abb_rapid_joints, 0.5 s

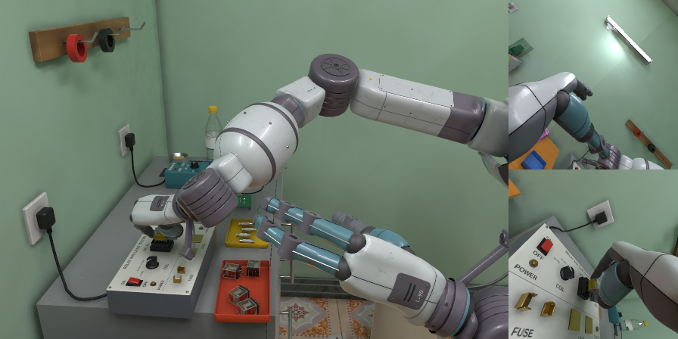R joints 141 10 -117 78 -128 90 -107, 936 -50 901, 10 -60 -80, 96 -16 25, 7, tips 13 39 151, 23 79 155, 9 56 78. L joints 43 28 22 143 40 -43 81, 626 298 1139, 66 -74 10, -66 -65 -39, 119, tips 21 13 152, 30 -130 154, 6 -130 154. Torso joints 278. Camera 657 797 1405, 7 -92 -37, -100 -8 -1
T_ROB_R: MoveAbsJ [141.4,10.4,-116.9,78.1,-127.9,90.1,-106.7], vmax, fine, tool0;
T_ROB_R: g_MoveTo 7.5;
T_ROB_R: Set_thumb [13.5,39.4,150.9];
T_ROB_R: Set_index [23.3,78.9,154.9];
T_ROB_R: Set_middle [9.0,55.6,78.3];
T_ROB_L: MoveAbsJ [43.5,28.2,21.8,142.8,39.9,-42.9,81.5], vmax, fine, tool0;
T_ROB_L: g_MoveTo 119.0;
T_ROB_L: Set_thumb [21.4,13.5,151.9];
T_ROB_L: Set_index [29.9,-129.6,153.6];
T_ROB_L: Set_middle [5.8,-130.1,154.5];
Set_torso [277.9];

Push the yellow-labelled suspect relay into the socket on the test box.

T_ROB_R: MoveAbsJ [141.1,11.1,-117.1,78.2,-127.5,89.2,-107.5], vmax, fine, tool0;
T_ROB_R: g_MoveTo 0.0;
T_ROB_R: Set_thumb [26.1,75.0,136.4];
T_ROB_R: Set_index [31.4,37.7,135.8];
T_ROB_R: Set_middle [8.9,55.6,78.2];
T_ROB_L: MoveAbsJ [43.8,28.2,21.4,142.7,39.6,-43.1,81.5], vmax, fine, tool0;
